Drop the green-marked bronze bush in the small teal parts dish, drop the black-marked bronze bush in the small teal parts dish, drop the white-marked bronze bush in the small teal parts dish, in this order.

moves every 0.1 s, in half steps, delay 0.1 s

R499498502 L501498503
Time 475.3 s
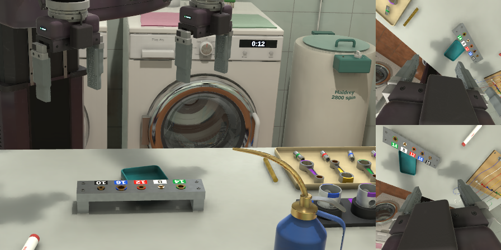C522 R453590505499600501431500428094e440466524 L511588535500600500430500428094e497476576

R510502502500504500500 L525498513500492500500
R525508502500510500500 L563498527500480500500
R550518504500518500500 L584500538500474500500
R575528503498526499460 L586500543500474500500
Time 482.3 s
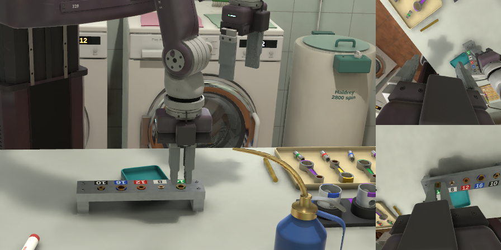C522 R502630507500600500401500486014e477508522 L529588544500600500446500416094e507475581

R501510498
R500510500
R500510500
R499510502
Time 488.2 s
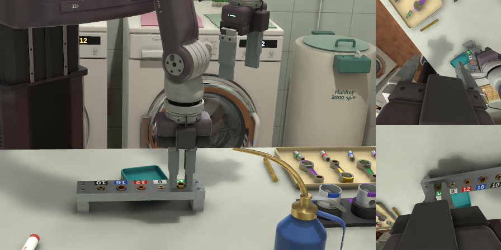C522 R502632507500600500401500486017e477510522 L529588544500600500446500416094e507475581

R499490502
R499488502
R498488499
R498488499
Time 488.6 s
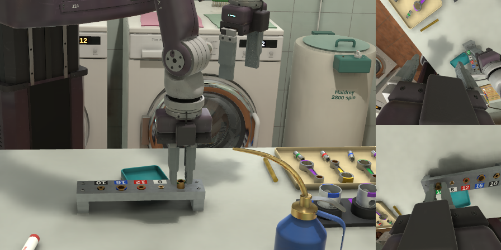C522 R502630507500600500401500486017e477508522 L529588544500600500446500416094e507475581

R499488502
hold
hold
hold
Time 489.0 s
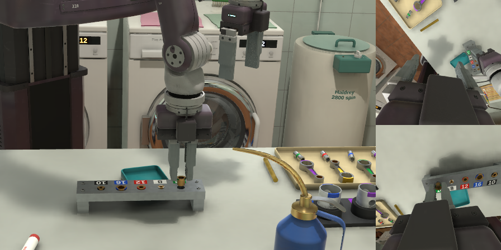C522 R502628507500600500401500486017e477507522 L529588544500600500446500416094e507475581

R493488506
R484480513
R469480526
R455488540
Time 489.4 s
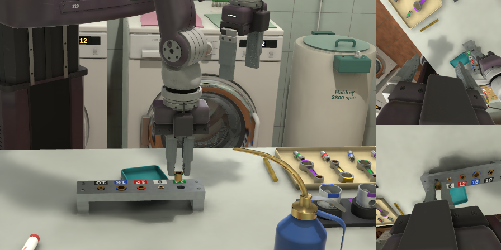C522 R499626509500600500401500486017e476503523 L529588543500600500446500416094e507475581

R450498542
R454506537
R463520530
R473532523
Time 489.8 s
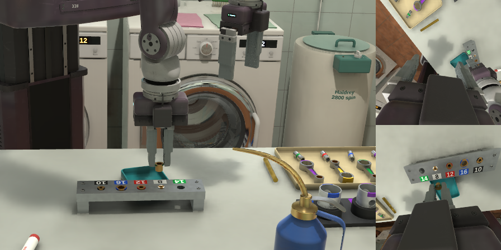C522 R490627517500600500401500486017e475501525 L529588544500600500446500416094e507475581

R482542516
R490546509
R496540505
R497528503
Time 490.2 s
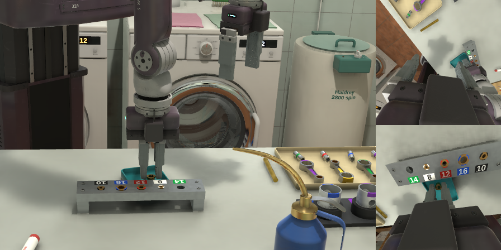C522 R487636519500600500401500486017e477509525 L529588543500600500446500416094e507475581

R499512502
hold
hold
R497500501500500500514
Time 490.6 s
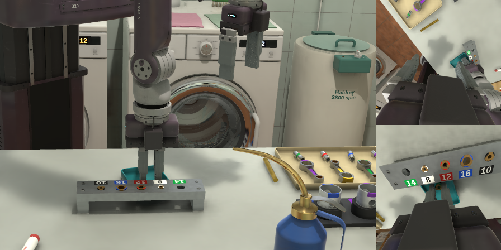C522 R487638519500600500401500486017e477511525 L529588544500600500446500416094e507475581

R497500501500500500508
hold
hold
R499496502
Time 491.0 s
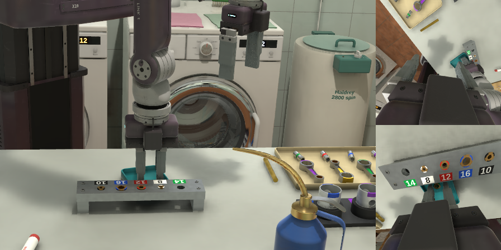C522 R487638519500600500401500486025e477511525 L529588544500600500446500416094e507475581

R499482502
R496468498
R490458493
R481458488
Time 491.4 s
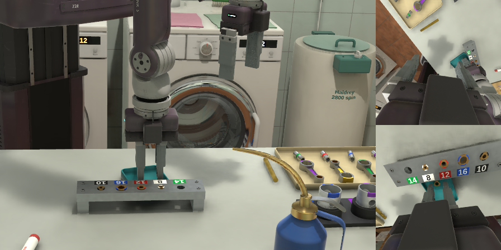C522 R487633518500600500401500486025e476506525 L529588544500600500446500416094e507475581

R468468478
R454480465
R440492453
R433498448
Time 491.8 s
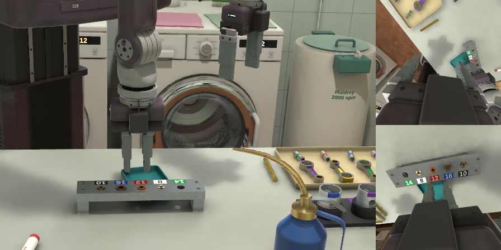C522 R478628511500600500401500486025e469501518 L529588544500600500446500416094e507475581

R434502450
R446504458
R464510472
R482514481
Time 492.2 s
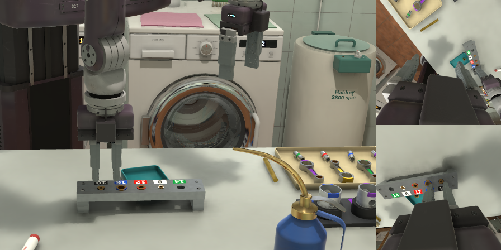C522 R467630503500600500401500486025e461502509 L529588543500600500446500416094e507475581

R495510491
Re493508506
hold
R499498502
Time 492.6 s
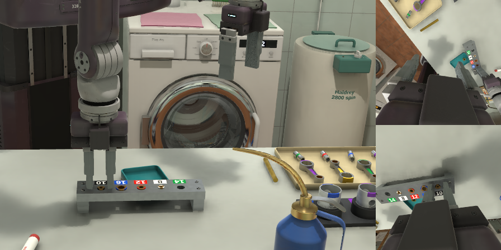C522 R466631501500600500401500486025e460504508 L529588543500600500446500416094e507475581

hold
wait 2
R502502501
R502506501
R501510503e498514506 Le502502496
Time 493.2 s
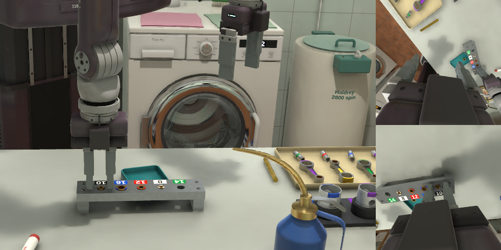C522 R466632501500600500401500486025e461505508 L529588543500600500446500416094e507475581

R499510502e498514506
R499510502e498514504 Le502502496
R499498502e501500498 Le501502498
hold
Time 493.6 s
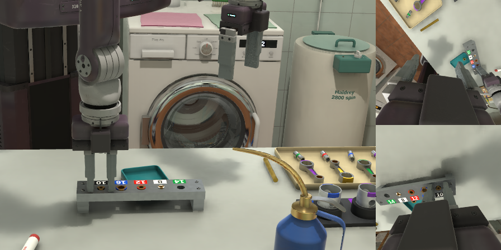C522 R466633501500600500401500486025e460506508 L529588544500600500446500416094e507475581

hold
hold
hold
hold
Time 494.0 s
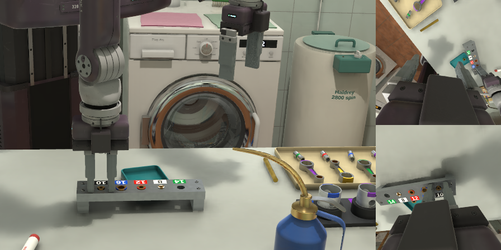C522 R466633501500600500401500486025e460506508 L529588543500600500446500416094e507475581

hold
hold
R499498502500500500485
hold
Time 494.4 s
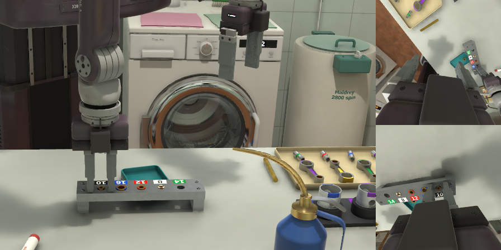C522 R466633501500600500401500486013e460506508 L529588543500600500446500416094e507475581

hold
hold
R498498504500500500497
R498498504500500500506
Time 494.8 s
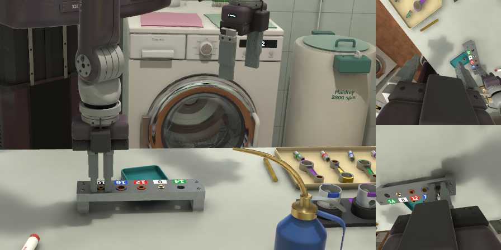C522 R466633501500600500401500486013e460505508 L529588543500600500446500416094e507475581

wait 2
R499496502
R499494502
R499492502
R497492501
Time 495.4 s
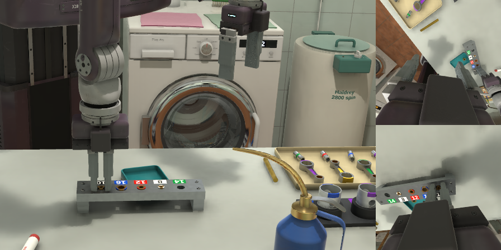C522 R466632501500600500401500486013e460505508 L529588543500600500446500416094e507475581

R499490502
R499490502
R499490502
R497490501
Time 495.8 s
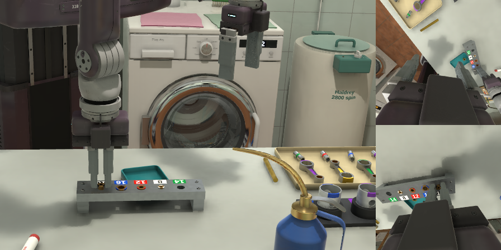C522 R466630501500600500401500486013e460503508 L529588543500600500446500416094e507475581

R500486504
R506478511
R517478531
R530484556
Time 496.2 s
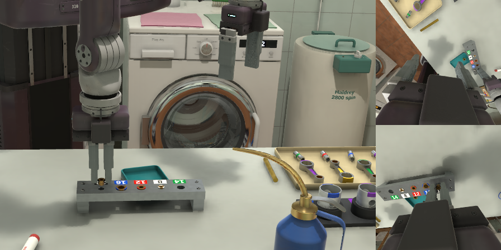C522 R467627503500600500401500486013e461499511 L529588543500600500446500416094e507475581

R543492577
R549498590
R547502589498500499500
R542502576
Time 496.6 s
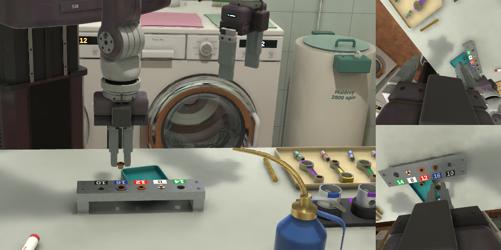C522 R476626518500600500401500486013e472499524 L529588544500600500446500416094e507475581

R533508560
R528518547500500500500
R521534533
R513548521498500499500
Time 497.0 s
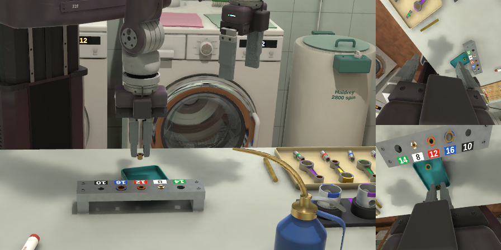C522 R483629530500600499401499486013e479503533 L529588544500600500446500416094e507475581

R507550509
R501540503
R499524502
hold
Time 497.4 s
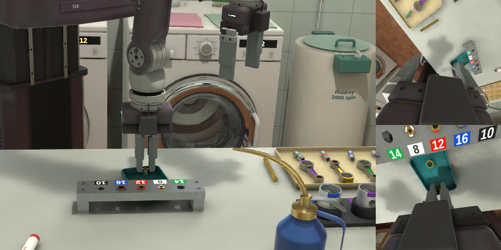C522 R484639531500600498401499486013e481511534 L529588544500600500446500416094e507475581

hold
hold
R497498501499500502514
R498498499499500502508
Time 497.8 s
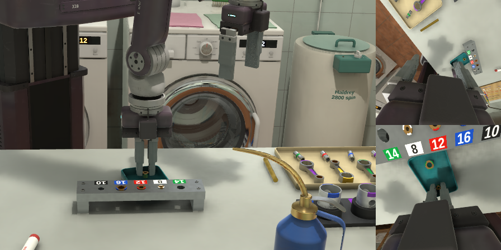C522 R484639532500600498401500486013e482511534 L529588544500600500446500416094e507475581

R498500499500500500500
R497500501
hold
hold
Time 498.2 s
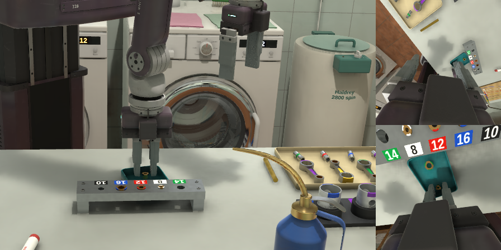C522 R484639531499600498401499486021e482511534 L529588544500600500446500416094e507475581

R499498502
hold
Re510500496 Le500502500
R499490502
R497476501503500499500
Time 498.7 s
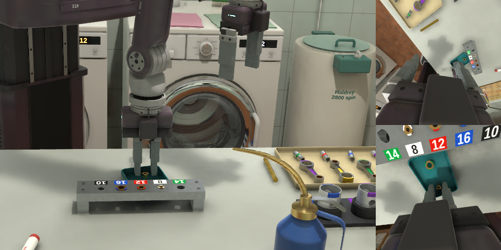C522 R484639532499600498401499486021e483511534 L529588544500600500446500416094e507475581

R501462498504500500500
R502452490
R506456476
R513468460
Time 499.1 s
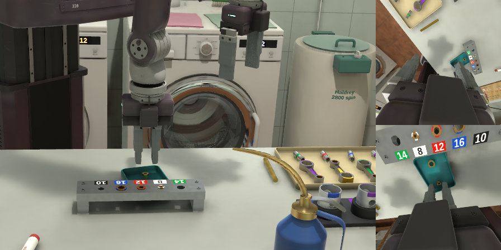C522 R485630529500600500401500486021e479503532 L529588544500600500446500416094e507475581

R517482449
R518492442
R516498442
R517500440
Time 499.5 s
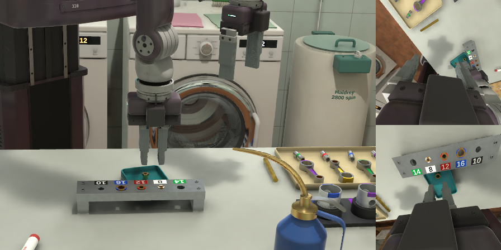C522 R489628518499600500401499486021e477502525 L529588543500600500446500416094e507475581

R519500439
R518504442
R513512458
R506516476
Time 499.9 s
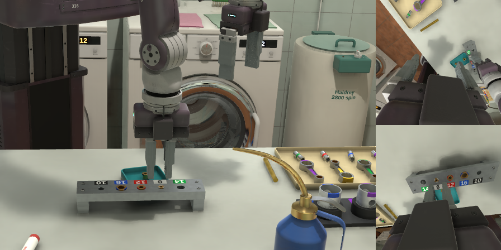C522 R493630506499600501401499486021e475505519 L529588543500600500446500416094e507475581

R501510492
hold
hold
hold
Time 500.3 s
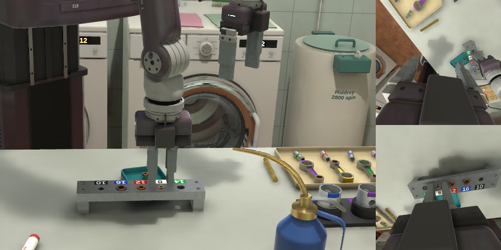C522 R493631505499600500401499486021e475507518 L529588544500600500446500416094e507475581

hold
hold
R499502502
R500506504
R500510504
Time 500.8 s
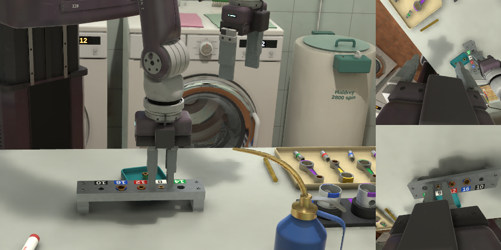C522 R493632505499600500401499486021e475507518 L529588543500600500446500416094e507475581

R499510502
R497510501
R499498502
hold
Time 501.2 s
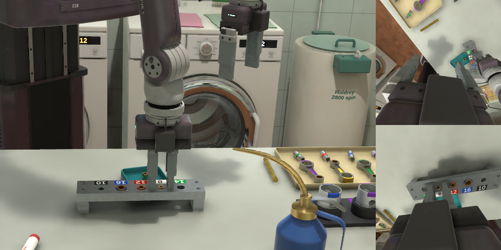C522 R493633506499600500401499486021e475509518 L529588544500600500446500416094e507475581

hold
hold
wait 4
R497498501500500500487
hold
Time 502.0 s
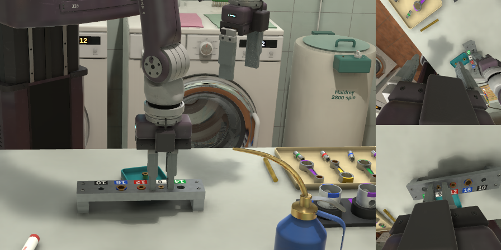C522 R493633505499600500401499486021e475509518 L529588543500600500446500416094e507475581

hold
hold
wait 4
R499496502
hold
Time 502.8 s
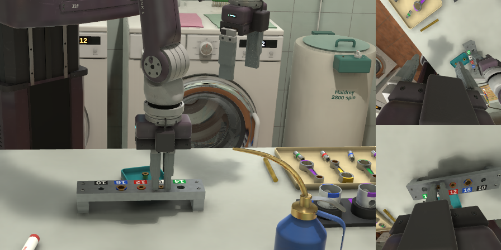C522 R493633505499600500401499486011e475508518 L529588544500600500446500416094e507475581

R499494502
R499492502
R499490502
R497492501
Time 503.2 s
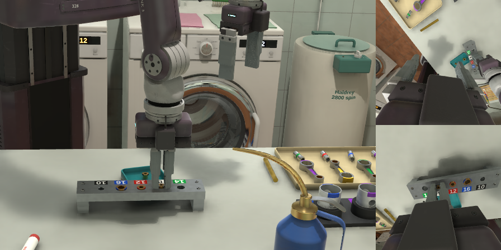C522 R493632505499600500401499486011e475507518 L529588543500600500446500416094e507475581

R497492501
R498486504
R499476508
R494476526
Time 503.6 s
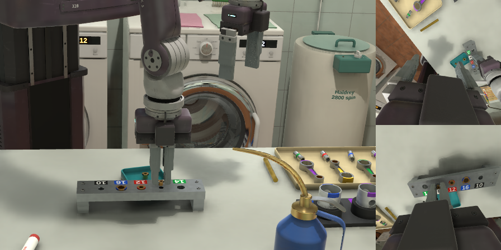C522 R493629506500600500401500486011e475505519 L529588543500600500446500416094e507475581

R487484551
R482490568
R480496574
R482504568
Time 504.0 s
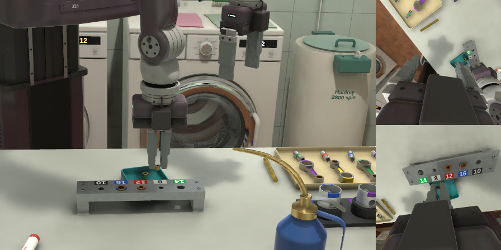C522 R490627518500600500401500486011e476500526 L529588544500600500446500416094e507475581

R485516557500500500500
R487528540
R491538527
R493540517
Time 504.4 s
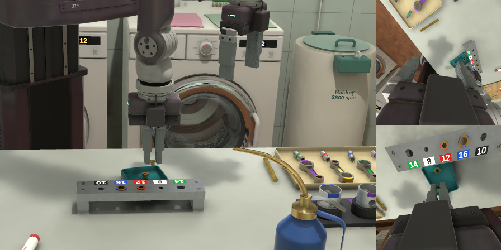C522 R487632527500600500401500486011e479505531 L529588544500600500446500416094e507475581

R496534509498500499500
R498520504
hold
R497500501
